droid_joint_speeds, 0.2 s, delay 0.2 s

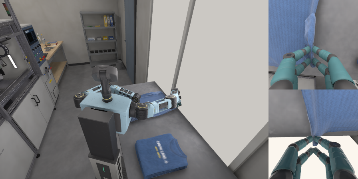R joints 85 52 -107 48 82 -61 -27, 586 -565 896, 17 -32 -93, 88 48 0, 0, tips 18 -6 132, 19 9 132, -19 5 132, -19 -5 131. L joints 84 -11 -99 88 -96 82 -42, 312 -149 917, 0 0 -100, -79 -61 0, 0, tips 19 3 131, 19 -12 131, -19 -13 130, -19 4 132. Torso joints 728. Base. Camera -540 -332 1810, 81 19 -56, 24 -97 1

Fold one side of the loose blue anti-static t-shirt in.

[0.01, -0.07, 0.03, -0.10, 0.02, -0.04, -0.04, 1.00, 0.000, 0.000, 0.000, 0.000, 0.000, 0.000, 0.000, 0.000, 0.000, 0.000, 0.000, 0.000, 0.07, 0.09, 0.07, -0.02, 0.08, 0.09, -0.21, 1.00, 0.000, 0.000, 0.000, 0.000, 0.000, 0.000, 0.000, 0.000, 0.000, 0.000, 0.000, 0.000, 0.000, 0.000, 0.000, 0.00]
